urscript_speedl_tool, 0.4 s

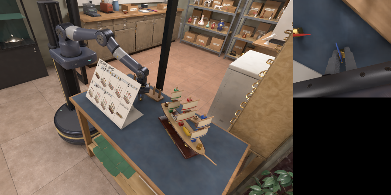R 11 732 904, -1 100 1, 99 1 16, 15. Base. Camera 1506, 5 62 78, 100 -8 0

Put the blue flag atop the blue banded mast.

speedl(in_tool([-0.001, 0.000, -0.134, 0.00, 0.00, 0.00]), a=5)
rq_move(255)
set_base([0.000, 0.000, 0.000])
